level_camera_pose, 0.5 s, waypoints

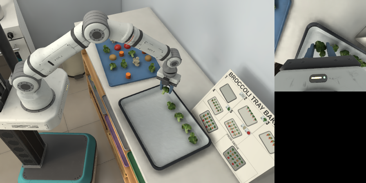R 187 954 793, 0 100 1, 87 0 -50, 40. Base. Camera 1030, 3 78 63, 100 -4 0
R547739448500600501587500450040 B500500500

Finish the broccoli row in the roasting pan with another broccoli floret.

R547749449500600501587500450036
